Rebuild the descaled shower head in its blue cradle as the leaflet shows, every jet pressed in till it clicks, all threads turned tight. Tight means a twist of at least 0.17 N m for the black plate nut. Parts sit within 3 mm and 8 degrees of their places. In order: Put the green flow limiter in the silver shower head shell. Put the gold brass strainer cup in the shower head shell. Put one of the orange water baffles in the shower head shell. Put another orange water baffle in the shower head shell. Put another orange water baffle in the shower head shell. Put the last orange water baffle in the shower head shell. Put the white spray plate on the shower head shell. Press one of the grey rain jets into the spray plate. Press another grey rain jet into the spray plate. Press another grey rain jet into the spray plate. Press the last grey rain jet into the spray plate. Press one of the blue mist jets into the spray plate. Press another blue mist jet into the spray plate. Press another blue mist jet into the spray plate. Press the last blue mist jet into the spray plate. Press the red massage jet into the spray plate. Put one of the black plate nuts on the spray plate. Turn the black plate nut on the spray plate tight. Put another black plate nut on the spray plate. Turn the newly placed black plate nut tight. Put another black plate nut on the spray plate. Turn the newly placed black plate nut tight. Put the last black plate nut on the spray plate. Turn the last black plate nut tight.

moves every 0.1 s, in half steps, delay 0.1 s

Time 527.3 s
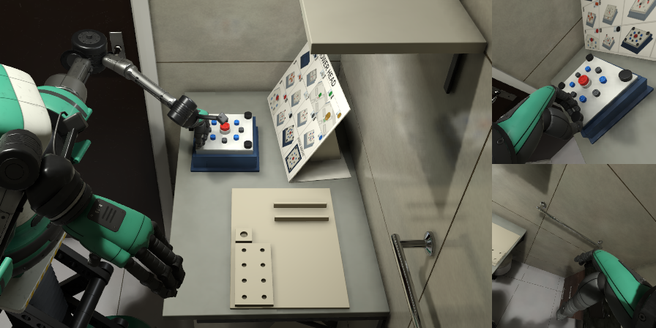C543 R462654361500600500598500482096t515488623i521606624m504606625r487607622l472604602e397673334 L467766554500600503482503402016t515470625i524438625m505439625r490458556l478458551e392703573

L500508500
L500506500
hold
hold
L500500500496510500500e480504503
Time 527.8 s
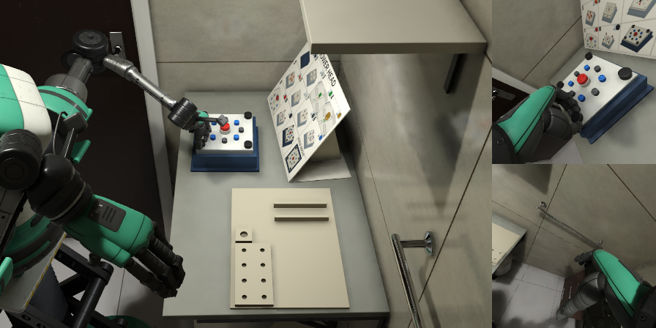C543 R462654361500600501598500482096t515488623i521606624m504606625r487607622l472604602e397673334 L467767554500600503482503402016t514470624i524438625m505439625r490457556l478458551e392703573

L500498500493524501500
L498498499496538500500
L497500501497552501500
L499500502497572501500
L498500499497590501500e409482486
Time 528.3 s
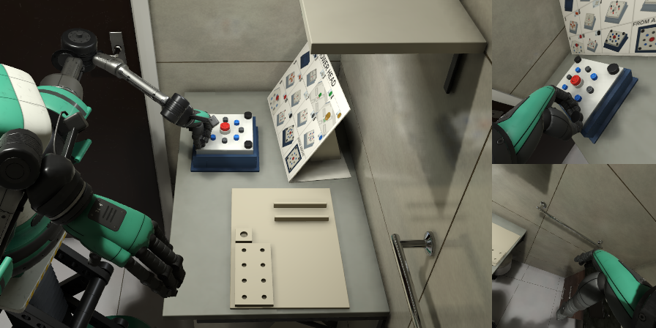C543 R462654361500600500598500482096t515488623i521606624m504606625r487607622l472604602e397673334 L467767554500600500451499413016t515470624i524439625m505440625r490457556l478458551e379701573

L498500499498600499500
L497500501498600499500
L497500501498592499500
L497502501497582501500e484448487
L497500501498576499500e506442490
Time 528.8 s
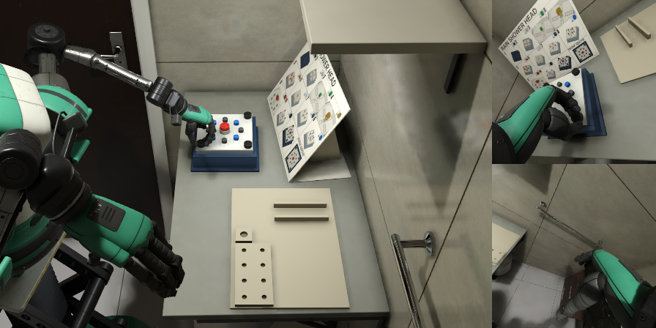C543 R462654361500600501598500482096t515488623i521606624m504606625r487607622l472604602e397673334 L467767554499600500402499480016t515470624i524438625m505440625r490457556l478458551e364692569

L499500502500570500500
L499500502500566500500
L499500502497568501500
L499500502497578501500
L499500502497590501500
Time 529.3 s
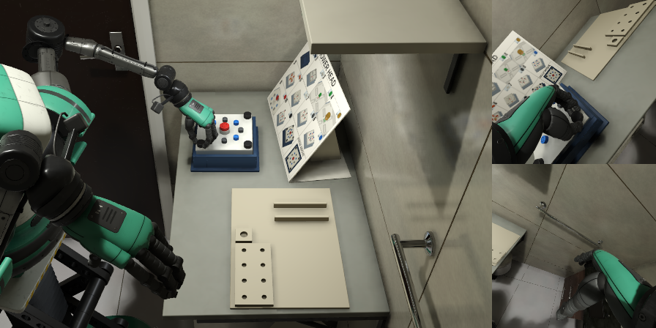C543 R462654361500600501598500482096t515488623i521606624m504606625r487607622l472604602e397673334 L467767554500600500410500543016t515470624i524438625m505440625r490457556l478458551e367695570

L500500500499596502500
L499500502499600502500
L499500502499602502500
L499500502499602502500
L500500500499602502500
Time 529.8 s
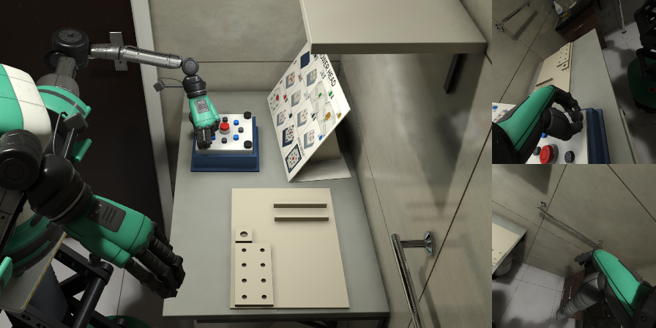C543 R462654361500600501598500482096t515488623i521606624m504606625r487607622l472604602e397673334 L467767554501600500477500597016t515469624i524438625m505440625r490457556l478458551e386703574

L500500500499600502500
L499500502501600503500
L499500502502600501500
L499500502502600501500
L500500500499596502500
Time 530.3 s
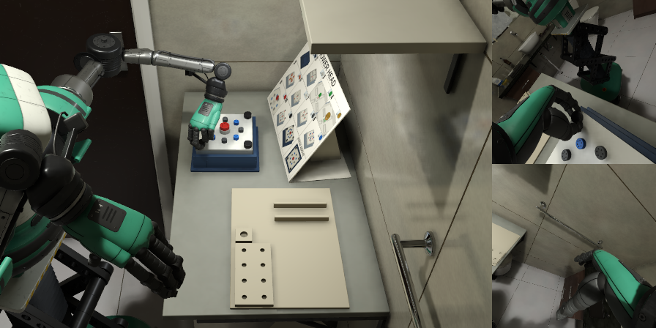C543 R462655361500600501598500482096t515488623i521606624m504606625r487607622l472604602e397673334 L467767554501600500564500577016t515470624i524438625m505440625r490457556l478458551e406706571

L500500500499580502500
L500500500500558500500
L500498500500530500500
hold
hold
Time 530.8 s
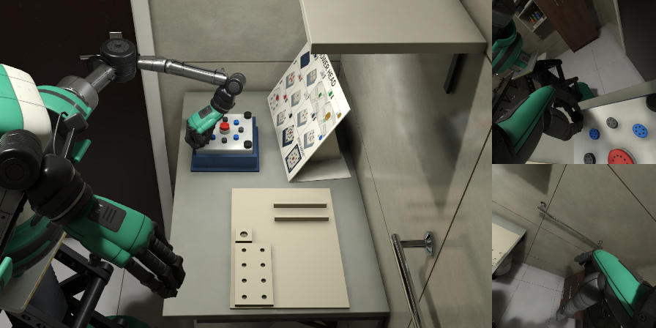C543 R462654361500600501598500482096t515488623i521606624m504606625r487607622l472604602e397673334 L467767554500600500595500533016t515470624i524438625m505440625r490457556l478458551e412708569

Lt500490498i498505499m500506498
L500498500501494498500t500497499i499502499m500502499
L500496500503476499500t500501500i500499500m500499500
L500496500501454498500t500501500m500499500
L497498501500430500500t500501500i500498500m500498500
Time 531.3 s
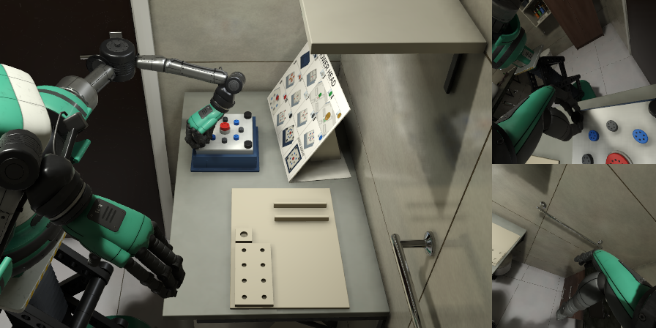C543 R462654361500600501598500482096t515488623i521606624m504606625r487607622l472604602e397673334 L467767554500600501587500549020t515472625i524437625m505438626r490457556l478458551e410707570

L497498501500412500500t500502500i500498500m500498500
L497498501500402500500t501505499i500494500m500493499r500501502l500501501
L498500499501400498500t501505499l501502503e430492516
L500500500501400498500t500503500i500496500m501495500r500502506l501502505
L500500500501400498500r500501504e416496508
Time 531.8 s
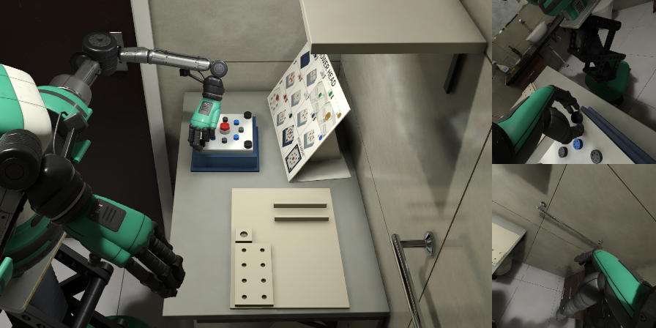C543 R462655361500600501598500482096t515488623i521606624m504606625r487607622l472604602e397674334 L467767554499600501520499598032t515477624i524431625m505431625r490459559l479460554e395705573

L498498499501400498500
L497500498499402497500r500500502l500500502
L497502498499402497500r500500502
L500500500501400498500r500500502l500500502
L501498498501402498500r500500502
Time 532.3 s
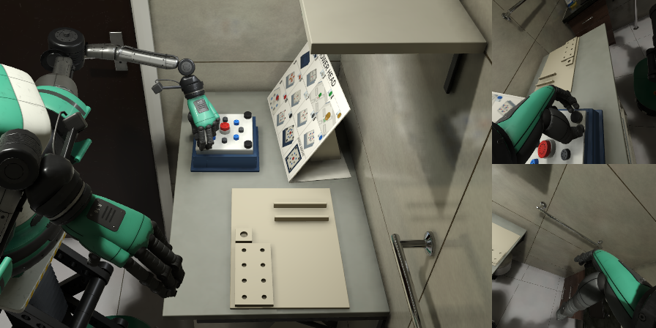C543 R462654361500600500598500482096t515488623i521606624m504606625r487607622l472604602e397673334 L467767554499600501434499575032t515477625i524430625m506430625r490459564l478461558e373700572

L500498500501406498500r500500502l501500502e446454482
L498500499501420498500
L499498497499438497500
L501500498499464497500
L501500498
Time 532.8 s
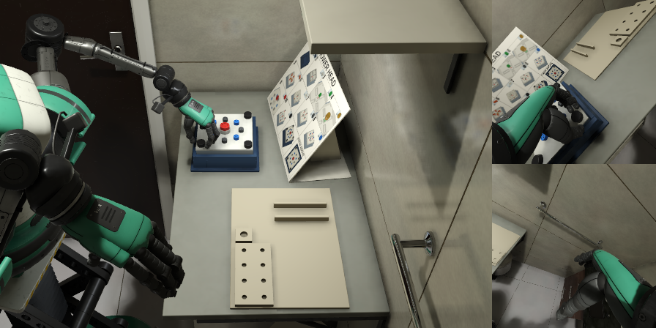C543 R462654361500600501598500482096t515488623i521606624m504606625r487607622l472604602e397673334 L467767554500600500402500521032t515477625i524430625m506430625r490459566l479461560e366689568

hold
hold
L500500500t500497500i500501500m500502500
L501500498500502500500t500494500i500504500m500505500
L502500497500504500500m500505500
Lt500495500i500504500m500505500
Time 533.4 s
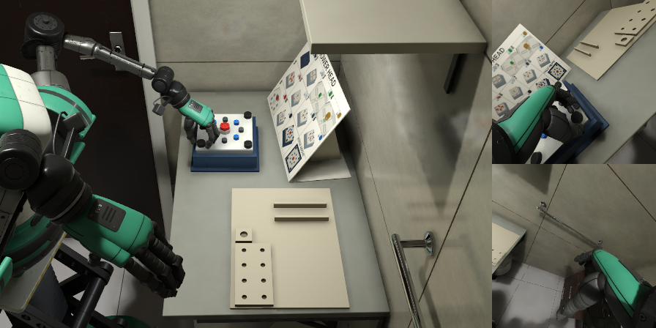C543 R462654361500600501598500482096t515488623i521606624m504606625r487607622l472604602e397673334 L467767554500600500402500522026t515473625i524432625m506433625r490459566l479461560e366689568

L500500500499502502500t500499500i500504500m500505500
L500500500500504500500i500504500m500505500
Li500504500m500500499
L498500499500506500500i500504500m500500499
L498500499499524502500i500505500
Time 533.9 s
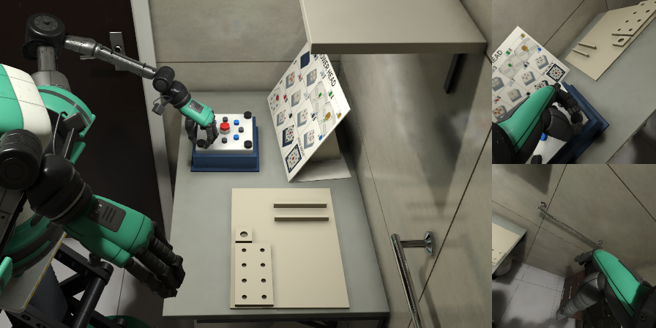C543 R462654361500600501598500482096t515488623i521606624m504606625r487607622l472604602e397673334 L467767553500600500403500524020t515473625i524438625m506437625r490459566l479461560e366689569

L500500500499546502500t500496499i499501500m500501500
L500500500500570500500t501491498i499502499m500504499r500500499l500500499
L499500502500588500500t501486496i499504498m500507498r500500497l500500497
L500500500500598500500t500485496i499506498m500507497
L500498500499602502500i499507498m500508497r500500497l501500497
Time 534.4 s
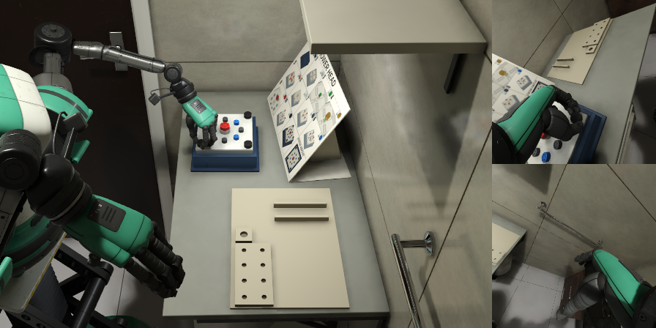C543 R462654361500600501598500482096t515488623i521606624m504606625r487607622l472604602e397673334 L467767554499600500432499573017t516470624i524440625m506437625r490459564l479461558e374700572

L500498500499602502500i499506498r500500497l501499498
L502498501500602500500t499486496l501499498
L500498500500604500500r500500497l500500498
L500498500500604500500
L500498500501602503500t498486496r500499497l500500498
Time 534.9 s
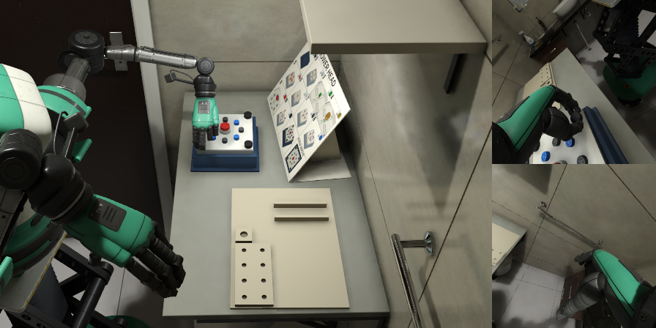C543 R462654361500600500598500482096t515488623i521606624m504606625r487607622l472604602e397673334 L467767554500600500519500598016t516470624i524440625m506437625r490459560l479460554e396705573

L502498501502602501500
L500498500502602501500
L500498500502600501500r500499498l500499499
L500498500502586501500
L500498500502566501500
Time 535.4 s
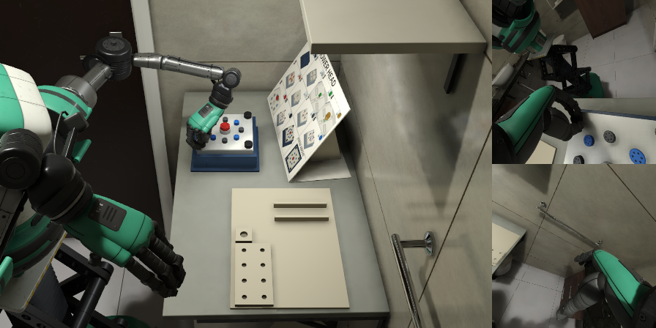C543 R462654361500600500598500482096t515488623i521606624m504606625r487607622l472604602e397673334 L467767554500600500589500545016t516470624i524440625m506438625r490458557l478459552e411707570

L500498500502538501500i499505499r499499499l500499499
hold
hold
L501498498t498489497i499504499m500506498
L502498497501494498500t499496499i500501499m500502499
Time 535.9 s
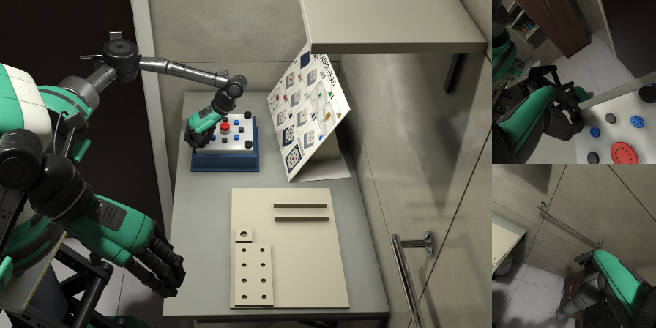C543 R462654361500600500598500482096t515488623i521606624m504606625r487607622l472604602e397673334 L467767554500600500597500523016t516470624i524440625m506437625r490457556l478458551e413708569

L502496497501476498500t500501500i500499500m500499500
L501496498501454498500t500501500i500499500
L499496497501428498500t500502500i500499500m500499500
L499498497500410500500t500502500i500498500m500498500
L498498499500402500500t500505500i499495500m500495500r500501501l500501501
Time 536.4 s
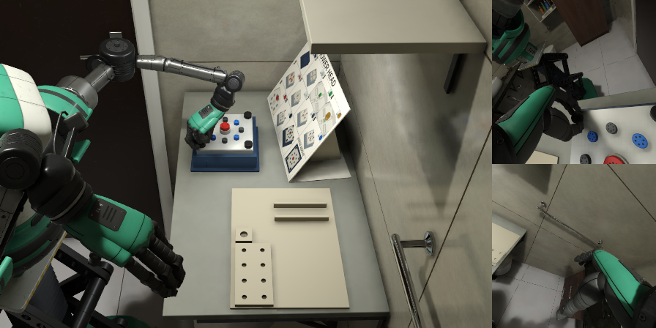C543 R462654361500600500598500482096t515488623i521606624m504606625r487607622l472604602e397673334 L467767554500600501580499560021t516473625i525437626m507435626r490457556l478458551e408707571

Re498500499 L499500502501402498500t499507500i499491500m500495500r500502504l500500503e437492515
L497500501501402498500t499504500i500493500r501503505l501502505
L498500499501400498500t499501500i500497500r500501506l501501503
L497500501500400500500l501501504
L497500501501402498500t500499500r500500502l501501504
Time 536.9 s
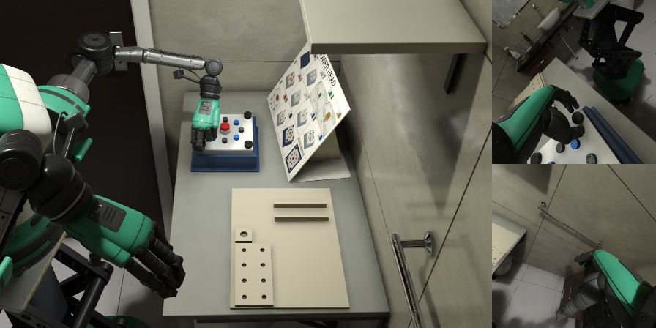C543 R462654361500600501598500482096t515488623i521606624m504606625r487607622l472604602e397673334 L467767553499600501502499600033t515478625i524429626m507430626r490460562l478460555e389704574

L497500501501402498500r500500502l501501503
L498500499501400498500r500500502l500500502e415484489
L498500499501400498500r500500502l500500501
L500500500502404497500r500500502
L499500502502420497500
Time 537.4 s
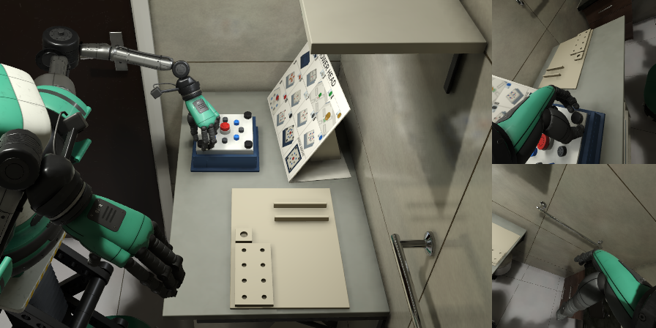C543 R462654361500600500598500482096t515488623i521606624m504606625r487607622l472604602e397673334 L467767554499600500422499563033t515477625i524430626m507430626r490460565l479461559e369697571

L498498499501440498500
L499498497500468500500
L501500498
L500502500500498500500
hold
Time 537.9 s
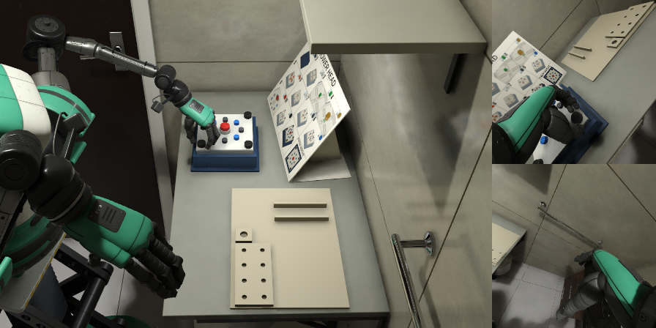C543 R462654361500600500598500482096t515488623i521606624m504606625r487607622l472604602e397673334 L467767553499600500405500531033t515477625i524430626m507430626r490460566l479461560e366691569

hold
L500500500500502500500t500496500i500504500m500504500
Lt500494500i500506500m500506500
L500500500500504500500t500494500i500507500m500506500
Lt500495500i500507500m500506500
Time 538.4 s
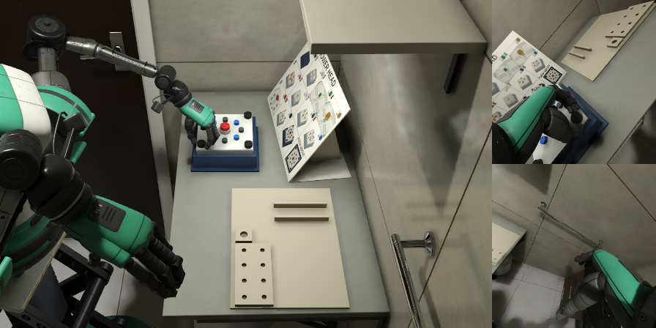C543 R462654361500600501598500482096t515488623i521606624m504606625r487607622l472604602e397673334 L467767553499600500405500531024t515473625i524434626m507434626r490460566l479461560e366691569

L500500500500502500500t500495500i500507500m500501500
L498500499500502500500t500500499i500507499
L497500501500504500500t500496499i499503499m500504499
L499500502500506500500t500490497i499504498m499507497r500500498l500500498
L500500500500524500500t501488497i499504498m499508497r500500497l501500497
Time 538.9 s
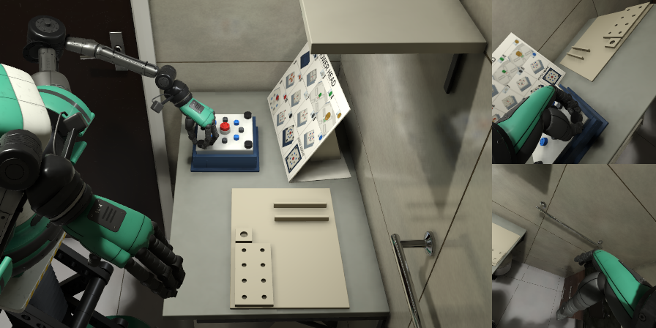C543 R462654361500600501598500482096t515488623i521606624m504606625r487607622l472604602e397673334 L467767553500600500406500534018t515471625i524440626m507436626r490460566l479461560e366692569

L500500500500546500500r500500497
L500498500500570500500t500489497m500506498r500500497l501499497
L500498500499588502500i499505499r500500497
L500498500499596502500r500500497l500500498
L502498501500598500500t499488497m500506498r500500497l500500498
